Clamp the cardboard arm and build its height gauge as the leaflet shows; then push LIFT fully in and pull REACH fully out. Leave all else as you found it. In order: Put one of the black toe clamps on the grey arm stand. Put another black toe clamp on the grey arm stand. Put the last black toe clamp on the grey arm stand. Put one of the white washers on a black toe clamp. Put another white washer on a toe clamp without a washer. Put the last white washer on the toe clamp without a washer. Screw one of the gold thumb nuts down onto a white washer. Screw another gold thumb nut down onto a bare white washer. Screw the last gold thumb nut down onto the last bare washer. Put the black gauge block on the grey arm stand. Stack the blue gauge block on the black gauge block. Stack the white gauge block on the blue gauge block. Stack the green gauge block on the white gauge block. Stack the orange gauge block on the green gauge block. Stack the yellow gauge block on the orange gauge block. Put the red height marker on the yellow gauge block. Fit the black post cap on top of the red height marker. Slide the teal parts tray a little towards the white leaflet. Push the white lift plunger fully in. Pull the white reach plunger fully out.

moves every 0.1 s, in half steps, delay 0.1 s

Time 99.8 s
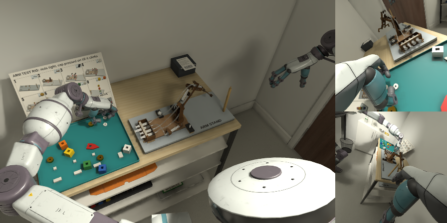C548 R650695476500600500400500500119t521486652i530630654m506630655e691638370 L429738453500600501416500446017t524468634i526415635m509446593e391677331

L498536499
L498528499
L501522498
L500516500
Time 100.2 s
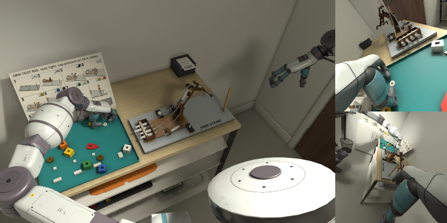C548 R650695476500600500400500500119t521486652i530630654m506630655e691638371 L428746453500600501416500446017t524468634i526415635m509446593e392680331

L500508500
hold
Lt500498500i500502500
Lt500495499i500505500
hold
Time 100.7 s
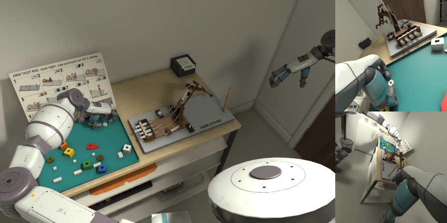C548 R650695476500600500400500500119t521486652i530630654m506630655e691638370 L428747453500600501416500446016t524467634i526416635m509446593e392681331

Li501505500
Li501505500
Li501505500
Lt500499500i500505500
